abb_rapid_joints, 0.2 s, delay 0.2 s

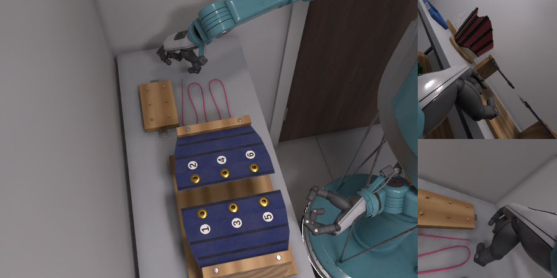R joints 33 45 -28 91 17 -77 64, 545 -422 821, 1 1 -100, 76 -65 0, 34, tips 16 13 111, 16 80 113, 6 44 74. L joints -12 3 -43 86 57 56 32, 373 37 822, 83 -54 10, -54 -84 0, 15, tips 18 -26 107, 17 -68 107, 6 -43 75. Torso joints 304. Base. Camera 636 326 1674, -11 -51 -85, -97 25 -3
T_ROB_R: MoveAbsJ [33.0,44.5,-28.4,90.5,17.2,-76.9,63.8], vmax, fine, tool0;
T_ROB_R: g_MoveTo 33.6;
T_ROB_R: Set_thumb [16.2,13.3,111.4];
T_ROB_R: Set_index [15.5,80.1,113.4];
T_ROB_R: Set_middle [6.1,43.7,74.0];
T_ROB_L: MoveAbsJ [-12.1,3.5,-43.2,85.9,57.2,55.5,32.4], vmax, fine, tool0;
T_ROB_L: g_MoveTo 14.7;
T_ROB_L: Set_thumb [17.5,-25.9,106.5];
T_ROB_L: Set_index [17.3,-67.8,107.4];
T_ROB_L: Set_middle [6.2,-43.5,74.6];
Set_torso [303.7];
Set_base [0.0,0.0,0.0];

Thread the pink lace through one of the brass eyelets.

T_ROB_R: MoveAbsJ [34.6,39.3,-29.2,87.9,10.8,-83.4,71.6], vmax, fine, tool0;
T_ROB_R: g_MoveTo 10.5;
T_ROB_R: Set_thumb [17.4,29.3,106.4];
T_ROB_R: Set_index [17.8,63.2,107.4];
T_ROB_R: Set_middle [6.1,43.7,73.8];
T_ROB_L: Set_thumb [17.6,-26.0,106.5];
T_ROB_L: Set_index [17.1,-67.5,107.0];
T_ROB_L: Set_middle [6.2,-43.5,74.7];
